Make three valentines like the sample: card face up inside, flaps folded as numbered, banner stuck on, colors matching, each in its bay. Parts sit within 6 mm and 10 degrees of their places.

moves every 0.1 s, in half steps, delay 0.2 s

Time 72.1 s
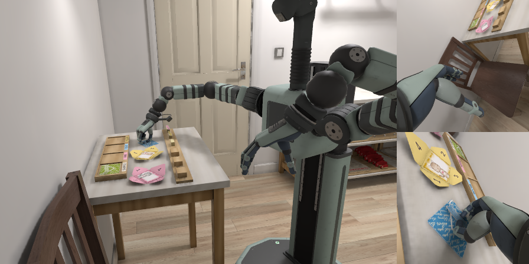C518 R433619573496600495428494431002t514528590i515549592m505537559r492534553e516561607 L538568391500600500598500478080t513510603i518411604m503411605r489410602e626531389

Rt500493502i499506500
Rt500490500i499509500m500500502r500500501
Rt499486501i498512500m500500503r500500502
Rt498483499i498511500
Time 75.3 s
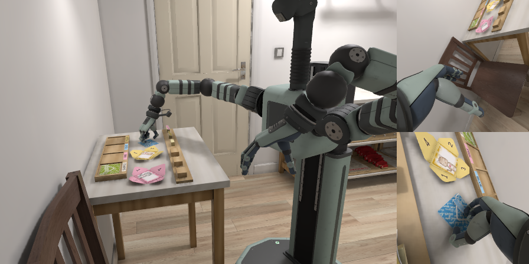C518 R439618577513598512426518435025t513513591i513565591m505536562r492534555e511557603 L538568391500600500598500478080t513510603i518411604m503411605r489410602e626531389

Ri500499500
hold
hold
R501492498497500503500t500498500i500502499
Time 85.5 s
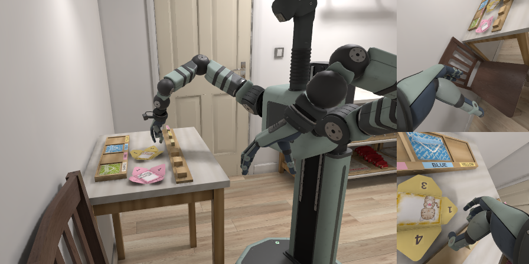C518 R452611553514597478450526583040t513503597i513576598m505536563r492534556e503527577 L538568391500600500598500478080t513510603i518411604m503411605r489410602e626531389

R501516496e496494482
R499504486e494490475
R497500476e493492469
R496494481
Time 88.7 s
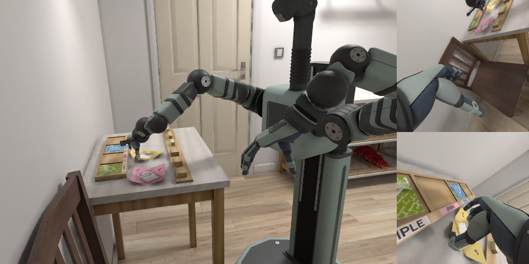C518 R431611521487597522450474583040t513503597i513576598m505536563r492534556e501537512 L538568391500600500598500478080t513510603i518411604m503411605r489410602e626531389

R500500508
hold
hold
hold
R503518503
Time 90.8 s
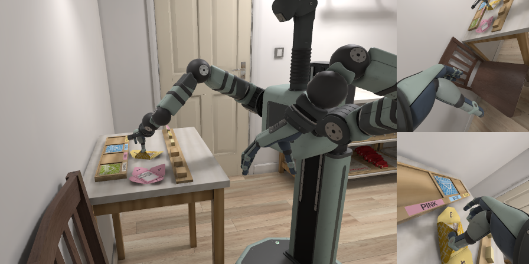C518 R435610536487597523449474582040t513503597i513576598m505536563r492534556e501528523 L538568391500600500598500478080t513510603i518411604m503411605r489410602e626531389

R504524519498500499500
R500510510486500493500
R494494510474500485500
R490486509469500481500
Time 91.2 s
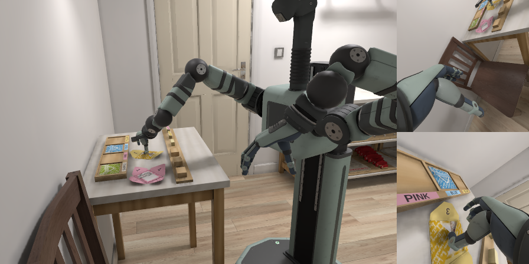C518 R436615542488597522449475582040t513503597i513576598m505536563r492534556e499528527 L538568391500600500598500478080t513510603i518411604m503411605r489410602e626531389

R490486509466500479500
R491486506466500479500
R491486506467500481500
R491488506469500482500
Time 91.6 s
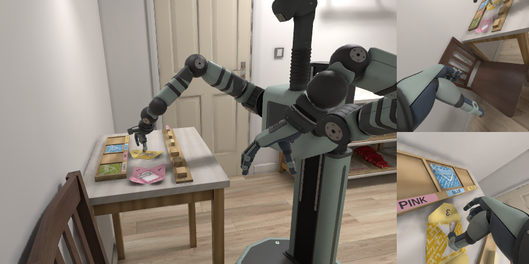C518 R435613543500600502448498585040t513503597i513576598m505536563r492534556e498524538 L538568391500600500598500478080t513510603i518411604m503411605r489410602e626531389

R493490506474500485500
R497494503484500491500
hold
hold
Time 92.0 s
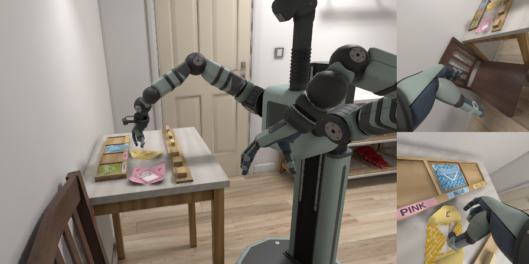C518 R433611543513597481450523583040t513503597i513576598m505536563r492534556e498524547 L538568391500600500598500478080t513510603i518411604m503411605r489410602e626531389

hold
hold
hold
hold
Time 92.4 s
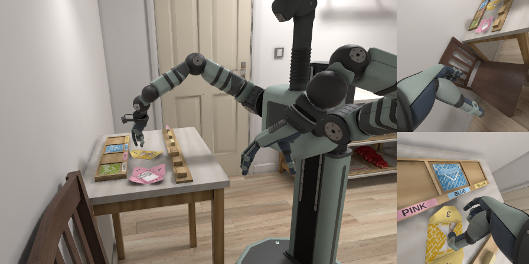C518 R433611543514596478450526583040t513503597i513576598m505536563r492534556e498524548 L538568391500600500598500478080t513510603i518411604m503411605r489410602e626531389

R502500501
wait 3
R502514500
R504526499
R504528499
R504518499500502500500
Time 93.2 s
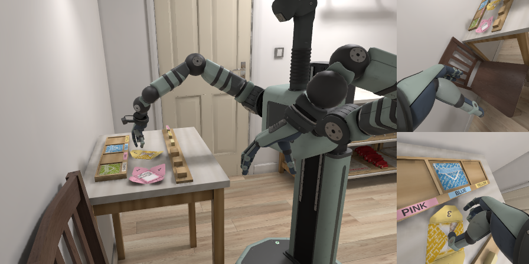C518 R433613543514597478450526583040t513503597i513576598m505536563r492534556e498524548 L538568391500600500598500478080t513510603i518411604m503411605r489410602e626531389

R509508494
R515502486
R517498484
R515498486
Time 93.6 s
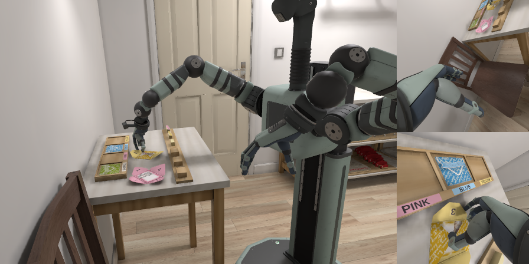C518 R434616542514597478451526583040t513503597i513576598m505536563r492534556e496526548 L538568391500600500598500478080t513510603i518411604m503411605r489410602e626531389

R509496496
R501490504
R497478507
R497466503
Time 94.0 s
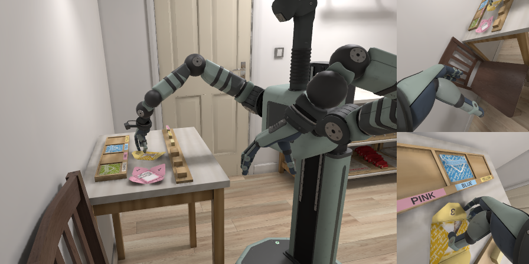C518 R437616539514597478451526583040t513503597i513576598m505536563r492534556e497525548 L538568391500600500598500478080t513510603i518411604m503411605r489410602e626531389

R486474491
R473488482
R478500485
hold
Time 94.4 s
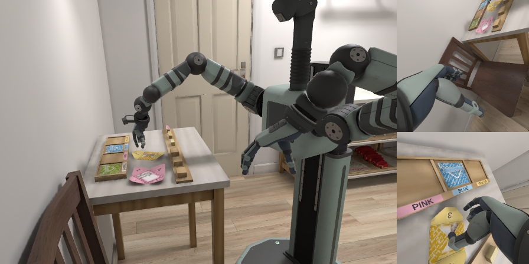C518 R434611538514597478451526583040t513503597i513576598m505536563r492534556e498523547 L538568391500600500598500478080t513510603i518411604m503411605r489410602e626531389

hold
hold
hold
hold
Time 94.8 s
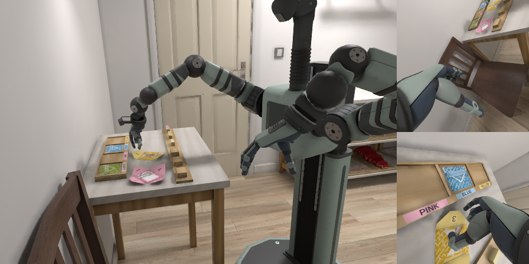C518 R432611537514597478451526583040t513503597i513576598m505536563r492534556e497525543 L538568391500600500598500478080t513510603i518411604m503411605r489410602e626531389

R500516500500496500500
R500530500500494500500
R502530500
R501516496500498500500
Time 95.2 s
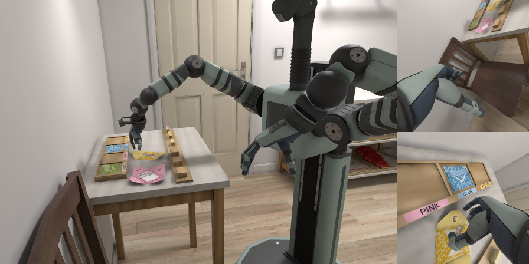C518 R432613537515597478449526582040t513503597i513576598m505536563r492534556e497526544 L538568391500600500598500478080t513510603i518411604m503411605r489410602e626531389

R498506482
R495500470
R500500473
R506498482
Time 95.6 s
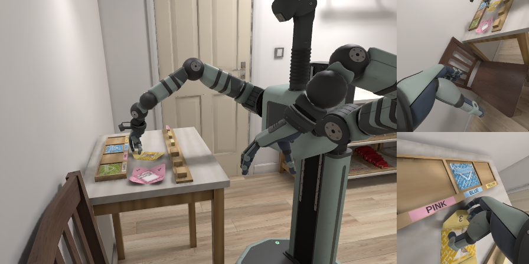C518 R431616535515597479448526581040t513503597i513576598m505536563r492534556e496528542 L538568391500600500598500478080t513510603i518411604m503411605r489410602e626531389

R509494494
R510488500
R515482501
R518478498
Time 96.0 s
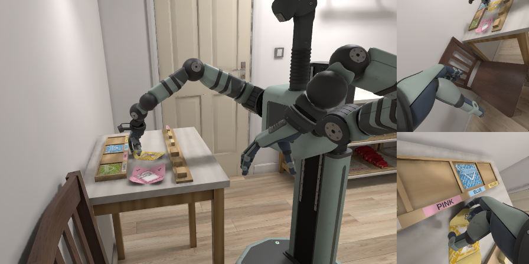C518 R432616531515597479448526581040t513503597i513576598m505536563r492534556e496529540 L538568391500600500598500478080t513510603i518411604m503411605r489410602e626531389

R528474496
R537472493
R545482492
R547496491
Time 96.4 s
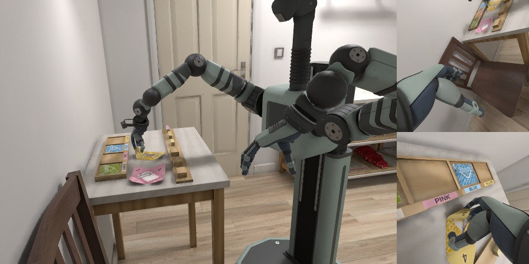C518 R436611530515597479448526581040t513503597i513576598m505536563r492534556e498524541 L538568391500600500598500478080t513510603i518411604m503411605r489410602e626531389

R545512492
R539522493
R528526496
R518522498500500502500
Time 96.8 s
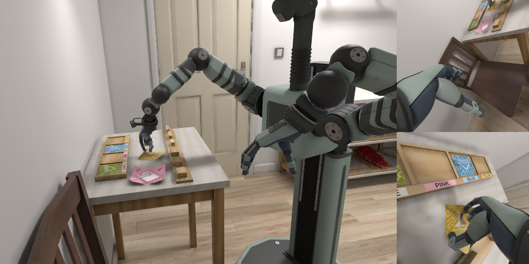C518 R445611528515597479448526581040t513503597i513576598m505536563r492534556e501519544 L538568391500600500598500478080t513510603i518411604m503411605r489410602e626531389

R512508499512500509500
R510494500524500517500
R510488500531500519500
R510486500533500519500
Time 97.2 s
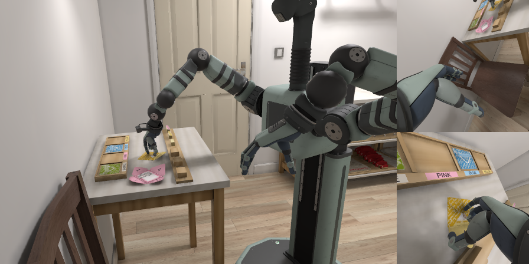C518 R449615527512598482447522582040t513503597i513576598m505536563r492534556e501519543 L538568391500600500598500478080t513510603i518411604m503411605r489410602e626531389

R511486502534500521500
R511488502534500521500
R508490500529500520500
R506492501524500515500
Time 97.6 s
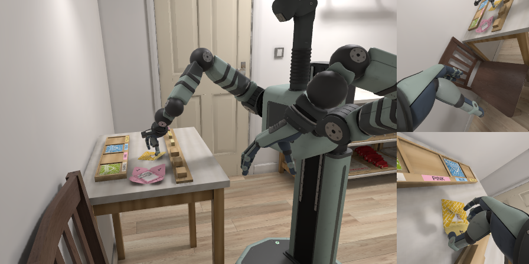C518 R450612528498600505446495584040t513503597i513576598m505536563r492534556e504519530 L538568391500600500598500478080t513510603i518411604m503411605r489410602e626531389

R505496503514500509500
R503498503
hold
hold
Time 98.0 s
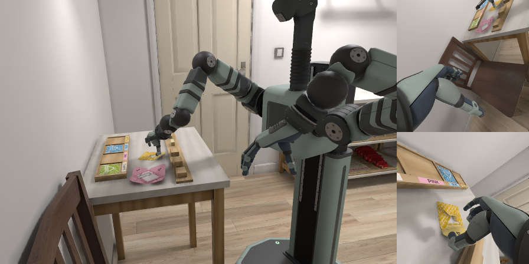C518 R451610528486596522447474581040t513503597i513576598m505536563r492534556e506522520 L538568391500600500598500478080t513510603i518411604m503411605r489410602e626531389

R503516503
R503530503500502500500
R503530503
R499518504
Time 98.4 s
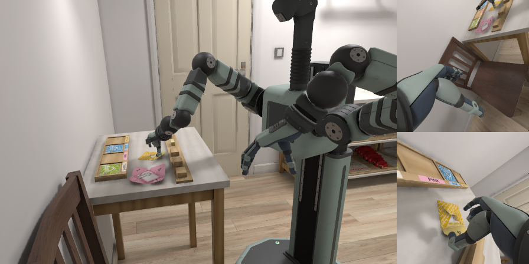C518 R451613528487597522447474581040t513503597i513576598m505536563r492534556e506522519 L538568391500600500598500478080t513510603i518411604m503411605r489410602e626531389

R493508512
R487502522
R485500524
R486500520
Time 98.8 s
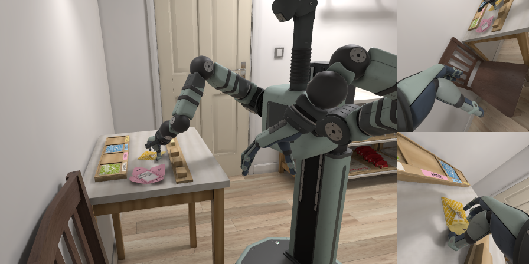C518 R450616530487596523448474581040t513503597i513576598m505536563r492534556e504525518 L538568391500600500598500478080t513510603i518411604m503411605r489410602e626531389

R488498519
R488498519
R488500519
R490500517
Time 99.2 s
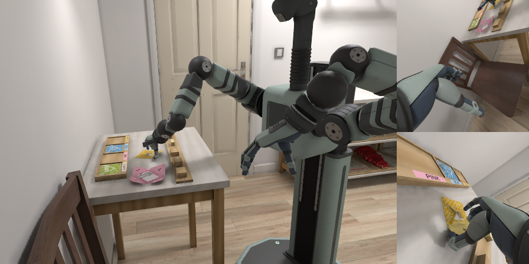C518 R448616533487596523448474581040t513503597i513576598m505536563r492534556e503526521 L538568391500600500598500478080t513510603i518411604m503411605r489410602e626531389

R494496510
R500490502
R503476497
R508466498
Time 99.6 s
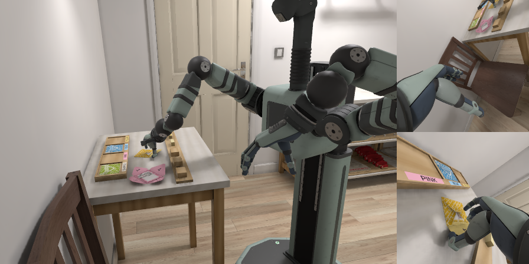C518 R445616536487597523448474581040t513503597i513576598m505536563r492534556e502526523 L538568391500600500598500478080t513510603i518411604m503411605r489410602e626531389

R519474512
R533490525
R540500532
R538500530
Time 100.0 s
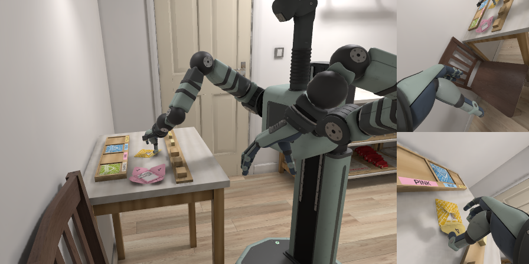C518 R448611537486596523448474581040t513503597i513576598m505536563r492534556e504522524 L538568391500600500598500478080t513510603i518411604m503411605r489410602e626531389

R525500519
hold
hold
R500500502
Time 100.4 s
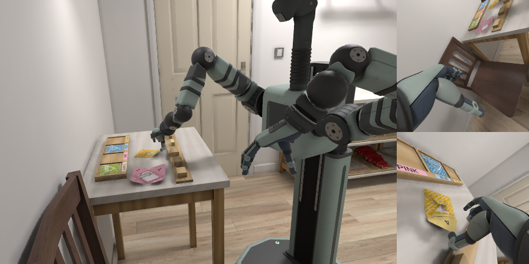C518 R454611541486597522448474581040t513503597i513576598m505536563r492534556e506518528 L538568391500600500598500478080t513510603i518411604m503411605r489410602e626531389

R501502504
R501518504
R501532504500500498500
R501530504
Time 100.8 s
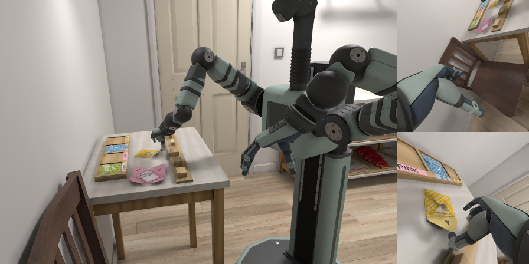C518 R454611541487596523448474581040t513503597i513576598m505536563r492534556e506518528 L538568391500600500598500478080t513510603i518411604m503411605r489410602e626531389

R502516508
R504506516
R505502521
R501500520
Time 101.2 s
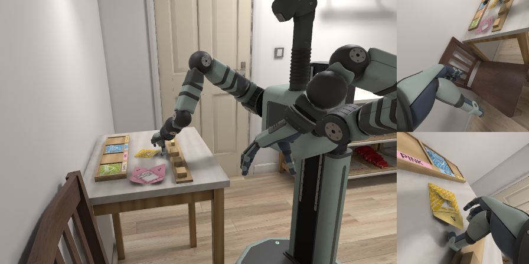C518 R454616542487597522448474581040t513503597i513576598m505536563r492534556e503521527 L538568391500600500598500478080t513510603i518411604m503411605r489410602e626531389

R495500515
R494494508
R493486504
R485474506
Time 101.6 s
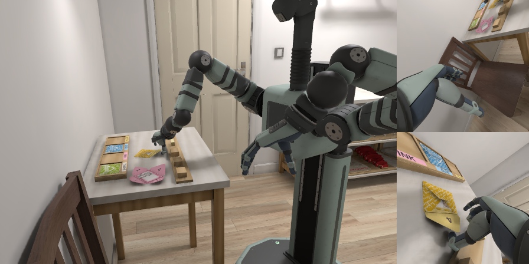C518 R454616545488597522448475581040t513503597i513576598m505536563r492534556e503521529 L538568391500600500598500478080t513510603i518411604m503411605r489410602e626531389

R475464508
R466464512
R458470512
R450484514
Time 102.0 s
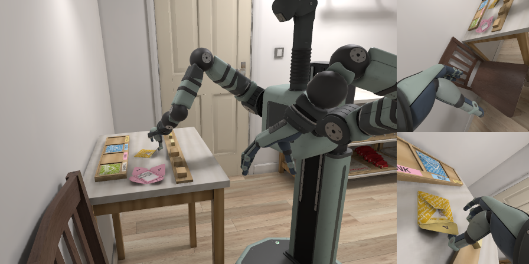C518 R451612546487597522448474581040t513503597i513576598m505536563r492534556e504519531 L538568391500600500598500478080t513510603i518411604m503411605r489410602e626531389

R446500515
R448518514
R456530512
R469534509
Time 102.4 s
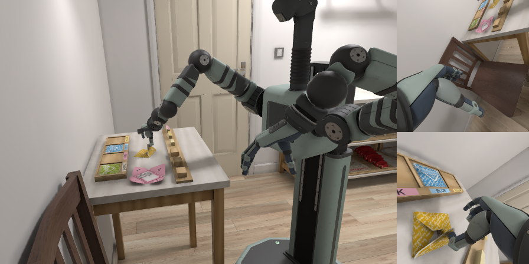C518 R439609549488597522448474581040t513503597i513576598m505536563r492534556e502520532 L538568391500600500598500478080t513510603i518411604m503411605r489410602e626531389

R483530506
R495520503
hold
R500484502
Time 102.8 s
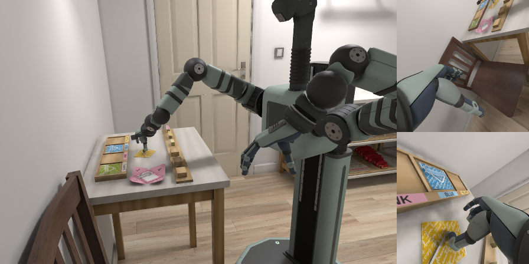C518 R433615550488597522448474581040t513503597i513576598m505536563r492534556e498528531 L538568391500600500598500478080t513510603i518411604m503411605r489410602e626531389

R500464502
R502446501
R503446503
R503464503
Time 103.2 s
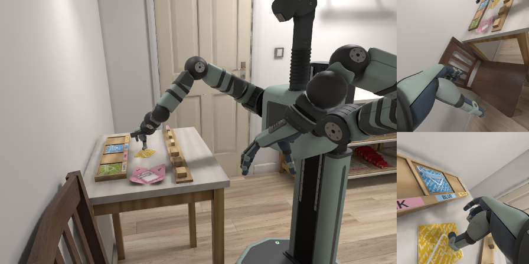C518 R433612550488597522448474581040t513503597i513576598m505536563r492534556e499526531 L538568391500600500598500478080t513510603i518411604m503411605r489410602e626531389

R500486502
hold
hold
R511494514498514500500t500502498i500498498
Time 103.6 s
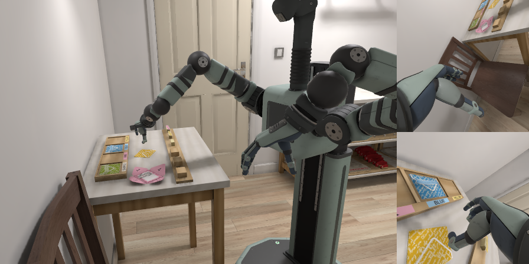C518 R433605550487597522448474581040t513503597i513576598m505536563r492534556e501522532 L538568391500600500598500478080t513510603i518411604m503411605r489410602e626531389

R524488525496530499500t500505495i500495494
R531488538494546499500t500508494i500492494
R537494543493556497500t501510495i501490495e490518492
R540498548493562497500t501510497i501489498e488524484
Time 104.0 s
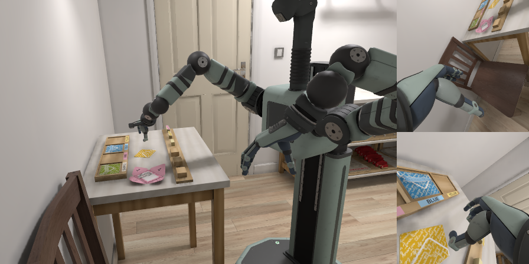C518 R436604553491597522460476588035t513506594i513572595m505536563r492534556e501522532 L538568391500600500598500478080t513510603i518411604m503411605r489410602e626531389

R540498550494566499500t501510499i501490500e489526480
R542498550492568500500t501509499i500495500e488528484
R542498550492568500500t501506500i501495500e486528491
R543500552492568502500t499497500i500498499m500500499r500500499e482530502
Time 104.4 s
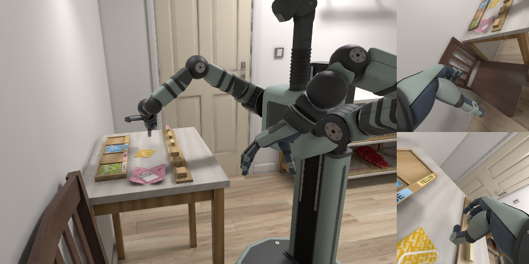C518 R443603562500598520497480598020t514516591i514561592m505536563r492534556e499525530 L538568391500600500598500478080t513510603i518411604m503411605r489410602e626531389

R543500552494568501500t499494500i500499500m500500499r500501500e484530510
R545502553494568501500t500497500i500499500m500501500r500501500e484530518
R545500551493568504500t501503500m500500501r500500501
R545502551493566506500
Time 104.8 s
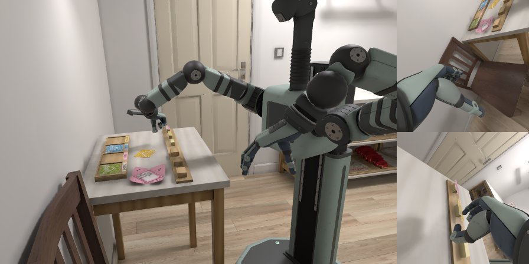C518 R453603573508599513549485586017t513517591i514557591m505536562r492534555e497530531 L538568391500600500598500478080t513510603i518411604m503411605r489410602e626531389

R542504548495562505500e487516540
R539508542497556503500t500501499i500498499m500500499r500500499e488514536
R532508534497546503500i500499500e490514535
R524512525499534502500e493512532
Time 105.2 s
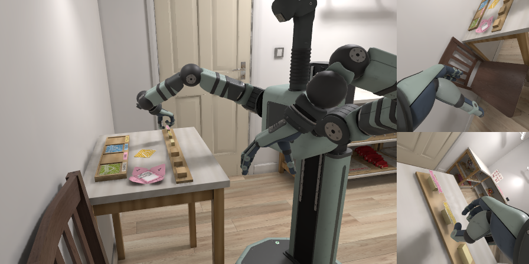C518 R460603582508599506580490559013t514521591i514556592m505536563r492534556e493534539 L538568391500600500598500478080t513510603i518411604m503411605r489410602e626531389

R519514518499522502500t500501500i500499500m500500499r500500499e493508524
R510510510500510500500i500501500m500500501r500500501e499504513
Rm500500501r500500501e500502502
hold
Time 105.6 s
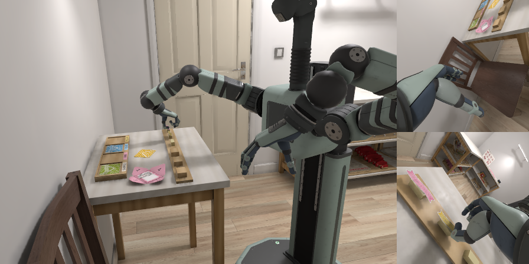C518 R466606587508600502594492535012t514521590i514555591m505537562r492534555e492535546 L538568391500600500598500478080t513510603i518411604m503411605r489410602e626531389

hold
hold
hold
hold
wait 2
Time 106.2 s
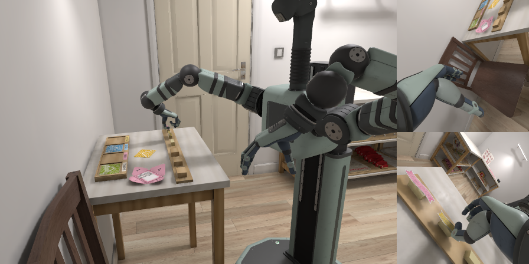C518 R466606587508600502593492535012t514522590i514557591m505537563r492534556e492535547 L538568391500600500598500478080t513510603i518411604m503411605r489410602e626531389

R502514501
R504528501
R504530501
R502522501
R502512500
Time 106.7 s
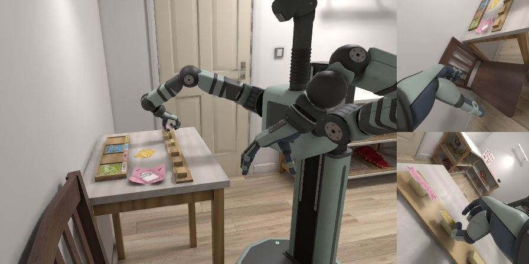C518 R466610587508600503593492535012t514522590i514557591m505537563r492534556e492536548 L538568391500600500598500478080t513510603i518411604m503411605r489410602e626531389

R502506500
Re504494499
Rt500500501
Rt500500501
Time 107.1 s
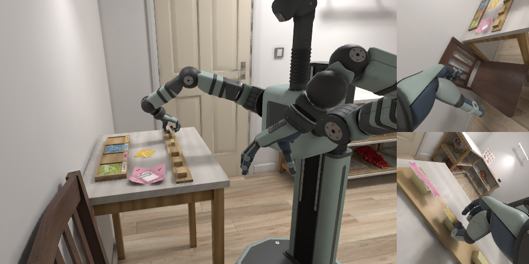C518 R466612587508600503593492535011t514523590i514557591m505537563r492534556e491537549 L538568391500600500598500478080t513510603i518411604m503411605r489410602e626531389

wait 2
R502496501t500500501
R502492501
R496490499
R488492494
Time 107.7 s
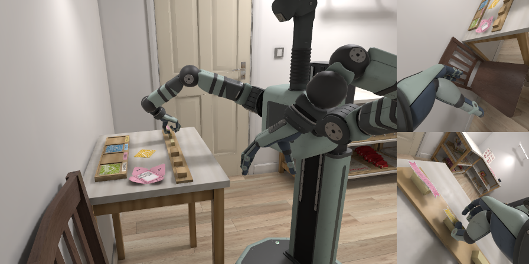C518 R466612587508600502593492535011t515523590i514557591m505537563r492534556e492536549 L538568391500600500598500478080t513510603i518411604m503411605r489410602e626531389

R486500493
R491506496
R496508499
R500506502
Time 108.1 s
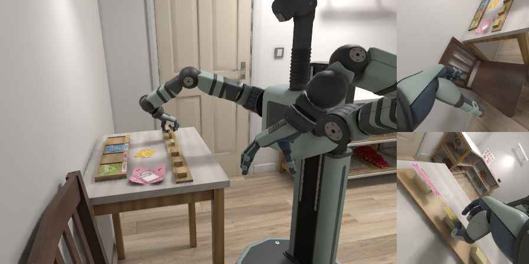C518 R464611586508600502593492535011t515523591i514557591m505537563r492534556e491538547 L538568391500600500598500478080t513510603i518411604m503411605r489410602e626531389

R502504501
hold
hold
hold
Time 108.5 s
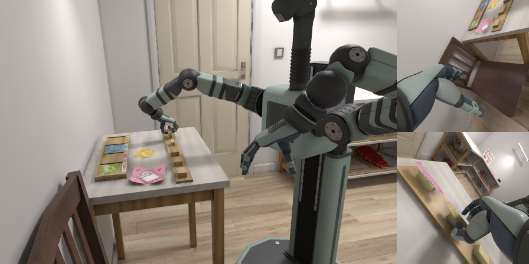C518 R463612586508600502593492535011t515523591i514557591m505537563r492534556e491539547 L538568391500600500598500478080t513510603i518411604m503411605r489410602e626531389

Rt500503500i500497500
Rt500505500i500495500
hold
Ri501495500
Ri501495500
Rt500501500i501495500
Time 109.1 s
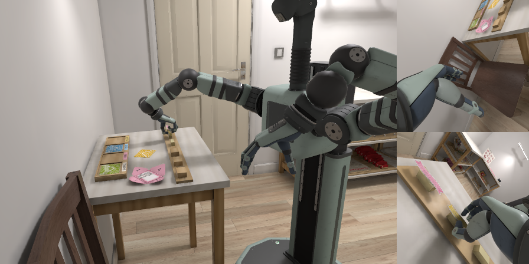C518 R463612586508600503593492535006t515526591i515553592m505537563r492534556e491539547 L538568391500600500598500478080t513510603i518411604m503411605r489410602e626531389

Rt500501500i500495500
Rt500503500i499500500
Rt500500499i500498499
Rt500501499i500497498m500500498r500500498
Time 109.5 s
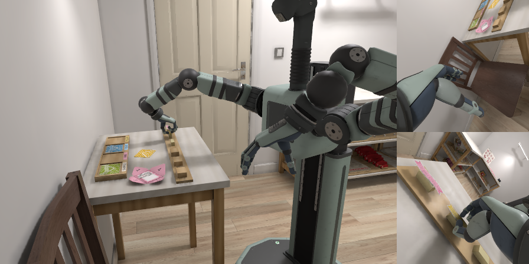C518 R463612586508600503593492534002t515528591i515549593m505537563r492534556e491539547 L538568391500600500598500478080t513510603i518411604m503411605r489410602e626531389

Rt500501499i501496498m500500497
Rr500500497
Rm500500498
Rm500500498r500500498
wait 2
